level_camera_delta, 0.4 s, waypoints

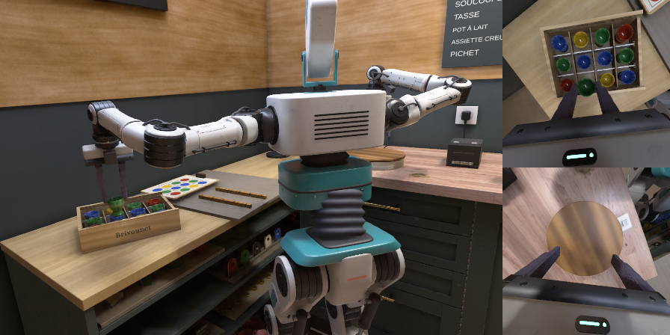R 513 244 1405, 0 100 0, -97 0 -26, 128. L -432 314 954, -8 98 15, 88 0 48, 45. Base. Camera 457, -1 25 97, 100 5 0

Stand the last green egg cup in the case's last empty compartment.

R500500500 L501525501500500500490 B500500500
